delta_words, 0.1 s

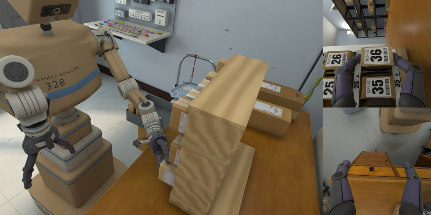R -291 509 370, 0 100 0, 50 0 87, 126, tips 0 -74 146, 0 74 147. L 57 501 377, 25 -1 -97, 1 100 0, 64, tips 0 40 146, 0 -41 146. Base. Camera 915, 5 58 81, 100 -8 0

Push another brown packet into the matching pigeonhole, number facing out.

R right 0 tipaway 0t500500500i500500500 L right 20 down 2 near 12 tipaway 0 close 22t500496500i500506500 B500500500
